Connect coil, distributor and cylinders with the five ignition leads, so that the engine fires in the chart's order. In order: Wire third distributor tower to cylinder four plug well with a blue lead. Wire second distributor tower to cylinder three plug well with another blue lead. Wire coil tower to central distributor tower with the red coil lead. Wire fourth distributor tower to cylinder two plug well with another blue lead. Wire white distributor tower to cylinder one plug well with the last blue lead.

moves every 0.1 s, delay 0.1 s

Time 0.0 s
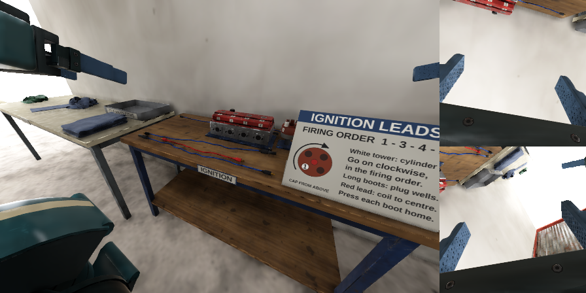C529 R564498298420528553441471425110e623546231 L445505324527534590404497529110e377539269 E532529

hold
R500498500 L500498500
R500494500e500494500 L500494500e500494500
R500489500e500488500 L500489500e500488500
R500483500e500483499 L500483500e500483500
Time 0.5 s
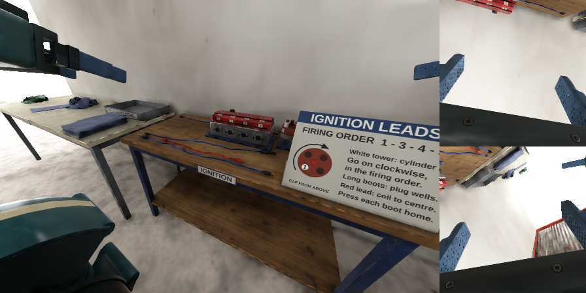C529 R564498298420528553441471425110e623546231 L445505324527534590404497529110e377539269 E532529

R500478500e500479500 L500478500e500478501
R500474500e499475502 L500474500e501474501
R500474500e499475502 L500474500e501474501
R500479500e500479501 L500479500e500479501
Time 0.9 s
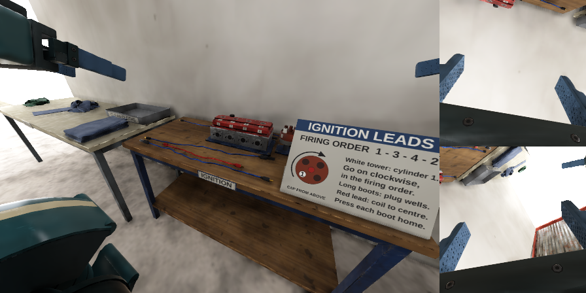C529 R564496298420528553441471425110e622544232 L445503324526534590404497529110e377537269 E532529

R500479500e500479500 L500479500e500479501
R500478500e500478500 L500478500e500478500
R500478500e500478499 L500478500e500478499
R500481500e500480500 L500480500e500480500
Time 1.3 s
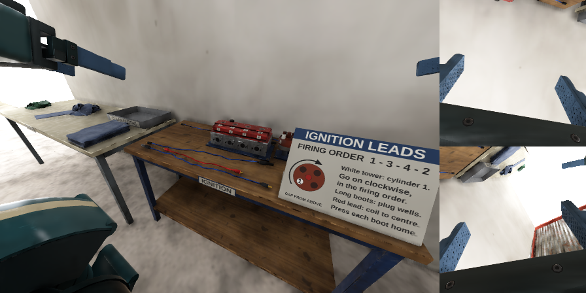C529 R564496298420528553441471425110e622544232 L445503324527534590405497529110e377538269 E532529

R500480500e500480500 L500480500e500479500
R500479500e500479500 L500479500e500479500
R500479500e500478500 L500479500e500479500
R500478500e500478500 L500478500e500478500
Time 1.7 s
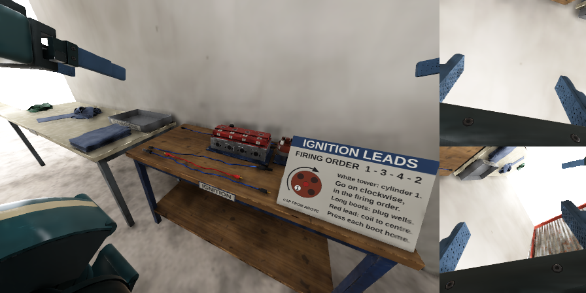C529 R564496298420528553441471425110e622545232 L445503324527534590404497529110e377538269 E532529

R500478500e500478500 L501478500e500477499
R500477500e500477500 L500477500e500477500
R500478500e500477500 L500478500e500478500
R500478500e500478499 L500479500e500479500
